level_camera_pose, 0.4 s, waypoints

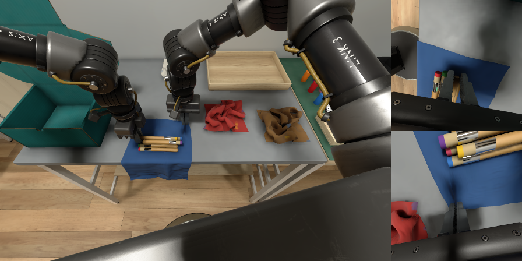R -41 500 394, 0 100 0, -100 0 3, 3. L -203 484 311, 0 100 0, 3 0 100, 14. Base. Head -14 55. Camera 513, 0 82 57, 100 0 0
R490625348500600500400500503003 L449621328500600500503500600014 B500500500 E500500

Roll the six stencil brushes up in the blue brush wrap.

R490625349500600500400500503005 L449621328500600500503500600034
